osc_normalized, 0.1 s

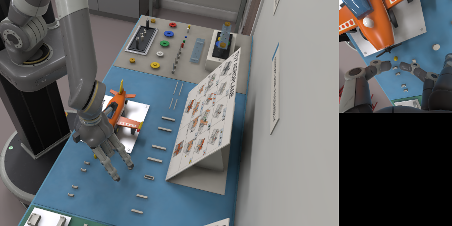R 488 -71 51, -10 5 -99, 99 4 -10, 18, tips 0 -22 158, 30 124 157, 0 20 160, -30 125 157. Base. Camera 1006 -385 887, -40 53 -75, 75 66 7

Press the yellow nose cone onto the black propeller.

[-0.003, -0.005, -0.016, -0.091, -0.046, -0.041, 0.77, 0.000, 0.000, 0.000, 0.000, 0.000, 0.000, 0.000, 0.000, 0.000, 0.000, 0.000, 0.000, 0.000, 0.000, 0.000]
